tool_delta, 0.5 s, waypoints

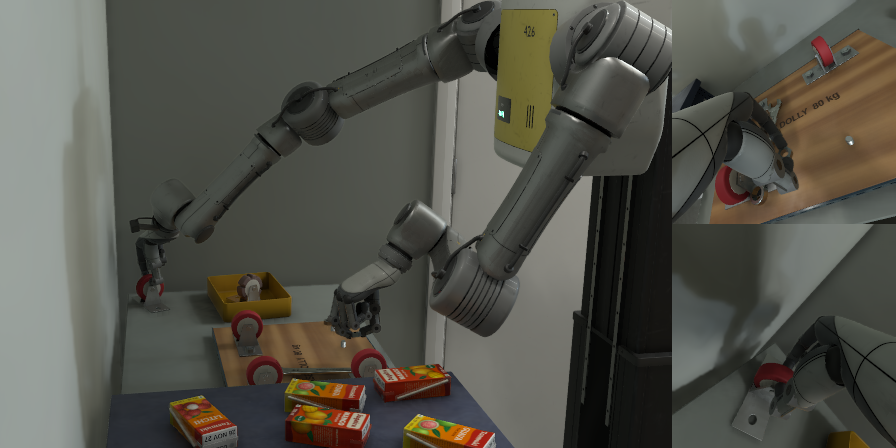R -402 593 1834, 0 100 0, -54 0 84, 6, tips 17 35 122, 18 66 123, 7 48 68, -11 47 60. L 48 575 1479, 0 100 0, 94 0 35, 4, tips 17 -36 122, 19 -65 124, 7 -49 68, -11 -46 60. Base. Camera 1445, 0 24 97, 100 -2 0

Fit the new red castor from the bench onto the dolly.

R487476456500500482494t501512496i502490496m500499500r500499500 L500500500500500500496t499493498i501507498m500501501r500500500
